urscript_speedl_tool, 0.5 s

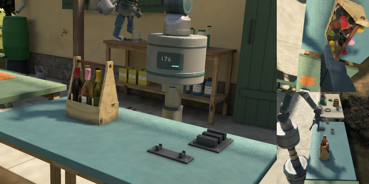R -99 106 1612, -30 93 21, -58 0 -82, 90. Base. Camera 514, 1 23 97, 100 -4 0

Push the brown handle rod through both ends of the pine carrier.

speedl(in_tool([0.002, -0.001, -0.001, 0.00, 0.00, 0.00]), a=5)
rq_move(0)
set_base([0.000, 0.000, 0.000])
